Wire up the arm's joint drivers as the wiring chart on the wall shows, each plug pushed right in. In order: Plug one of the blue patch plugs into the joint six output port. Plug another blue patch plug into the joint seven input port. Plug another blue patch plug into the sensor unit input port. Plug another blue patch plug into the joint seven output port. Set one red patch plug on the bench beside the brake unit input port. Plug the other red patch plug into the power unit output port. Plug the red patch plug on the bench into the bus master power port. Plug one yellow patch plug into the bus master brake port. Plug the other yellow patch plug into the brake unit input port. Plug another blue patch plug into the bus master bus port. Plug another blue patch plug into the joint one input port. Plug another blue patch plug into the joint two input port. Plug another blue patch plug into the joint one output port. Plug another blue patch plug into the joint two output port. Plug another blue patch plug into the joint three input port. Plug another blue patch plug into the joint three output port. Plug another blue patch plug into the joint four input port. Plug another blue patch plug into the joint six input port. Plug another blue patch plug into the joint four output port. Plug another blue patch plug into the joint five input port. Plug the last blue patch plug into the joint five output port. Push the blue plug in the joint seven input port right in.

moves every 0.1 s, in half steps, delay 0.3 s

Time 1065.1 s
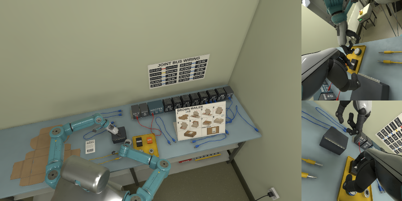C551 R443845410499600500512500599016t517525606i517569607m506543574e507801354 L418833434506599514409500542014t517474607i517432608m506457574e333776405

R496502499 L499508494501506498500
R491506499500496497500 L496518485504516498500
R485510497499494494500 L492534473505528496500
R479514495499492494500 L491546461508538496500
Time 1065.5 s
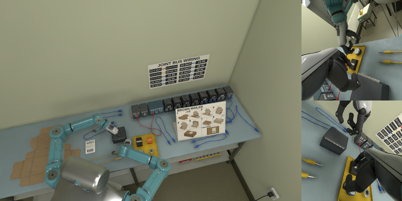C551 R443845410499600500512500599016t517525606i517569607m506543574e507801354 L417833434506599514409500542014t517474607i517432608m506457574e333776405

R473518493500490493500 L487558452510548493500
R470520491500490490500 L485566448510556490500
R467522491500488490500 L486568446508560489500e500538493
R469522492500488490500 L487564452507560490500
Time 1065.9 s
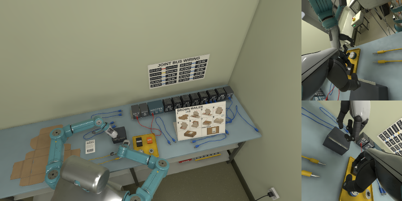C551 R440847409502600500508500600016t517525606i517569607m506543574e504802355 L416839429511598516419500558014t517474607i517432608m506457574e332781405

R473520493500490493500 L491554461506554492500
R477516494500492493500 L492542473503544492500
R483510496501494496500 L494526484501532496500
R490506497500496497500 L497512493501522498500
